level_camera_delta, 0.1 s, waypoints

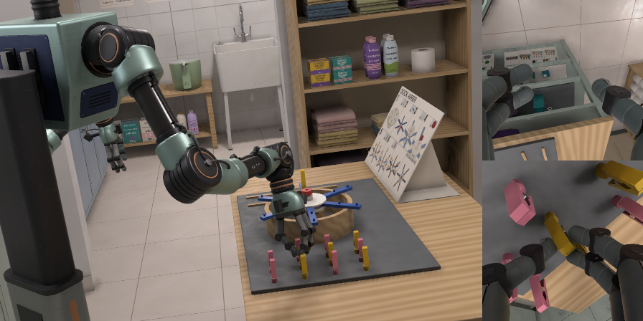R 58 722 1507, 14 93 -34, 80 -31 -51, 8, tips 0 -13 145, 12 13 147, -12 10 147. L -464 614 2075, 16 97 19, 4 -20 98, 54, tips 0 36 145, 12 -35 147, -12 -35 146. Base. Camera 789, -4 30 95, 99 12 0

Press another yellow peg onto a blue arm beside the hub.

R500500500500500500493t500502500i500496500m500495500 L500500500500500500499t500500500i500500500m500500500 B500500500
